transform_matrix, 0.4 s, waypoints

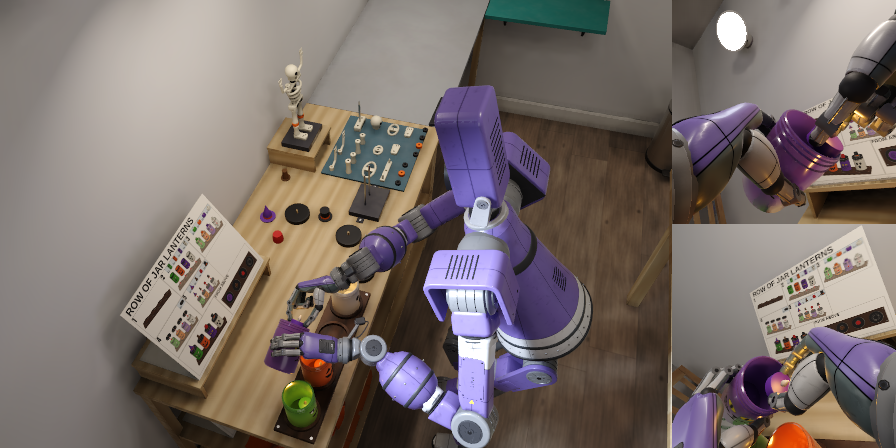R 478 261 231, 10 88 -47, 99 -11 1, 19, tips 18 23 124, 17 68 126, 7 45 63, -10 43 55. L 483 337 216, 84 13 -53, -46 -36 -81, 76, tips 15 1 125, 21 -89 126, 4 -90 125, -13 -89 121. Base. Camera 54 939 1552, 26 -59 -77, -94 -34 -6
right matrix: 0.044 0.994 0.097 0.478 0.465 -0.106 0.879 0.261 0.884 0.006 -0.467 0.231; gripper: 0.019; thumb: 0.018 0.023 0.124; index: 0.017 0.068 0.126; middle: 0.007 0.045 0.063; ring: -0.010 0.043 0.055
left matrix: 0.298 -0.459 0.837 0.483 -0.923 -0.364 0.130 0.337 0.245 -0.811 -0.532 0.216; gripper: 0.076; thumb: 0.015 0.001 0.125; index: 0.021 -0.089 0.126; middle: 0.004 -0.090 0.125; ring: -0.013 -0.089 0.121
base: 0.000 0.000 0.000

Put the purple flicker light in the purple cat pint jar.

right gripper: 0.024; thumb: 0.018 0.019 0.124; index: 0.017 0.071 0.126; middle: 0.007 0.045 0.062
left matrix: 0.298 -0.459 0.837 0.483 -0.922 -0.364 0.129 0.338 0.246 -0.810 -0.532 0.216; gripper: 0.061; thumb: 0.014 -0.017 0.126; index: 0.021 -0.079 0.126; middle: 0.004 -0.086 0.125; ring: -0.013 -0.086 0.121
